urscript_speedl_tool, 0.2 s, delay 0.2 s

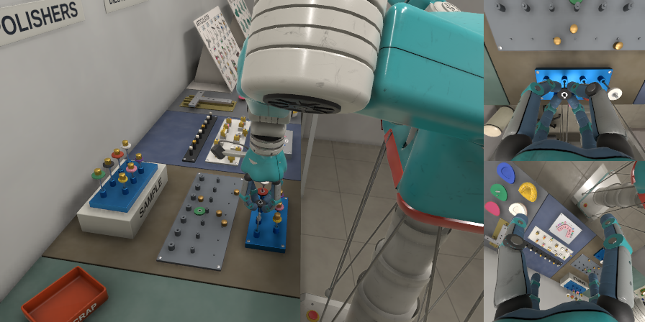R 175 159 884, 0 100 0, -26 0 -97, 126, tips 0 -73 123, 72 0 123, 0 72 123, -72 0 123. L 54 419 494, -1 100 0, -59 -1 81, 17, tips 0 15 124, 15 0 123, 0 -16 124, -16 0 123. Camera 1341, 2 55 84, 100 -4 0

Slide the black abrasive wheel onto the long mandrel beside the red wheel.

speedl(in_tool([0.000, 0.000, 0.000, 0.00, 0.00, 0.00]), a=5) # right
rq_move(0) # right
set_thumb([0.000, 0.000, 0.000]) # right
set_index([0.000, 0.000, 0.000]) # right
set_middle([0.000, 0.000, 0.000]) # right
set_ring([0.000, 0.000, 0.000]) # right
speedl(in_tool([0.000, 0.000, 0.000, 0.00, 0.00, 0.00]), a=5) # left
rq_move(205) # left
set_thumb([0.000, 0.015, 0.001]) # left
set_index([0.015, 0.000, 0.001]) # left
set_middle([0.000, -0.015, 0.001]) # left
set_ring([-0.014, 0.000, 0.001]) # left
